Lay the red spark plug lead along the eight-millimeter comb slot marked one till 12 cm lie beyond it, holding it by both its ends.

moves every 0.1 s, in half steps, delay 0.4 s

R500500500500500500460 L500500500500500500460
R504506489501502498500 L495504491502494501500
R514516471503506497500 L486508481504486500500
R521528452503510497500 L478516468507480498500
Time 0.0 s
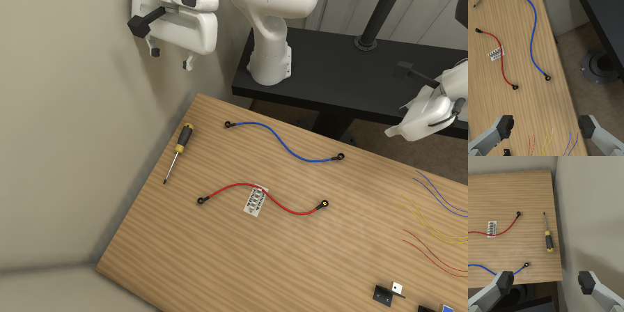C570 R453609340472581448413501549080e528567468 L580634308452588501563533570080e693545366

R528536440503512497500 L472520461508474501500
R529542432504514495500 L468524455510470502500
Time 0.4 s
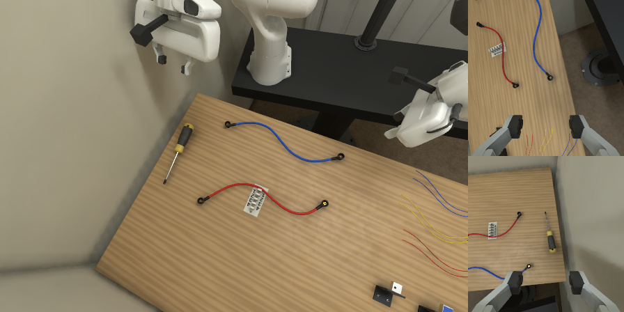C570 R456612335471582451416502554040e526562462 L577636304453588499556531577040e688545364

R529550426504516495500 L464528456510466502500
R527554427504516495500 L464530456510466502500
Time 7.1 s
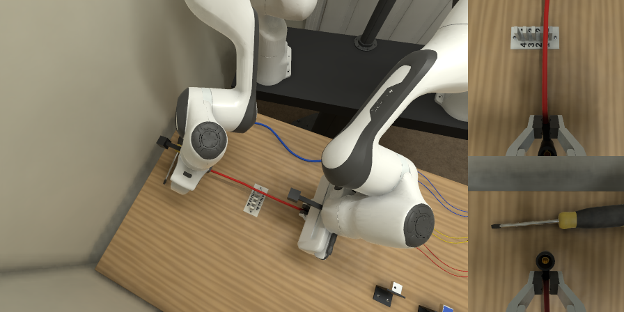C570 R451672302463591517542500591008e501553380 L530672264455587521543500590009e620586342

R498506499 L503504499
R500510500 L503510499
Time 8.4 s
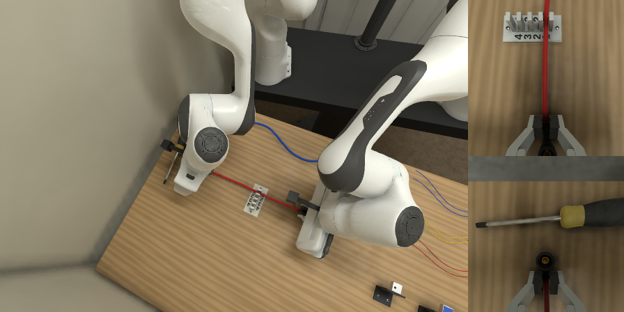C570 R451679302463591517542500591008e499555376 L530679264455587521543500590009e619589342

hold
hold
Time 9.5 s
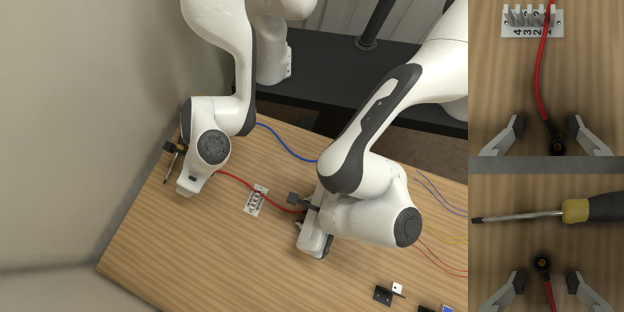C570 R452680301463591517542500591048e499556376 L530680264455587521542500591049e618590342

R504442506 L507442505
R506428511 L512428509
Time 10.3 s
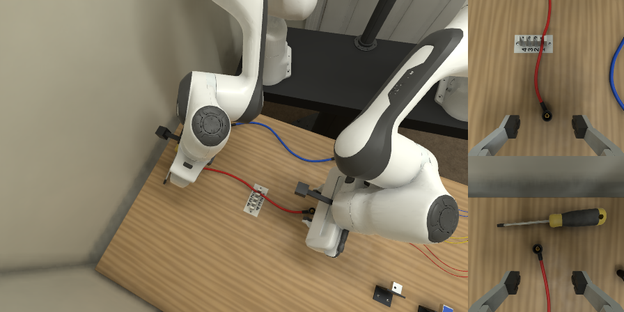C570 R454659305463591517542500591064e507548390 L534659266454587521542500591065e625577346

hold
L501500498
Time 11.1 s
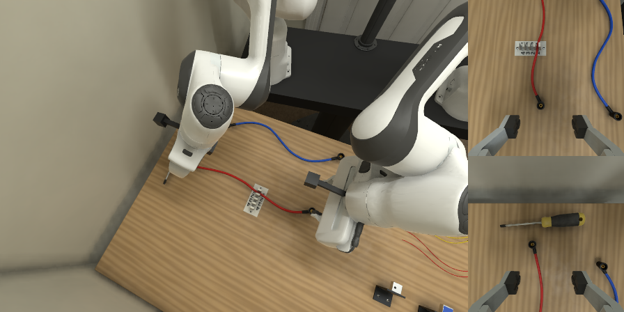C570 R456653308463591517542500591064e510547396 L537653268455587521543500591065e629573348

hold
hold
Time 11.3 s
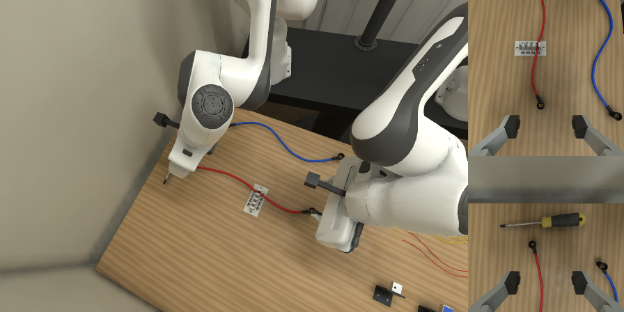C570 R456653308463591517542500591064e510547396 L537653268455587521543500591065e629573348

hold
hold
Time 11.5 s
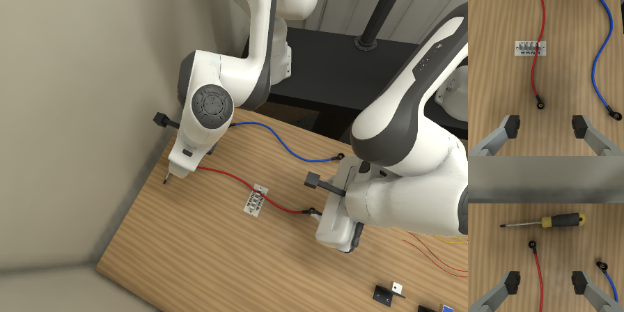C570 R456653308463591517542500591064e510547396 L537653268455587521543500591065e629573348

hold
hold
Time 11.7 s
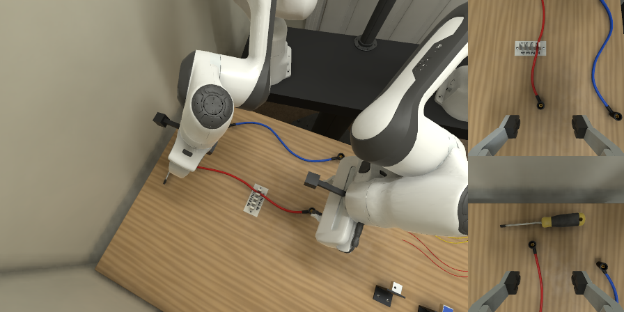C570 R456653308463591517542500591064e510547396 L537653268455587521543500591065e629573348

done
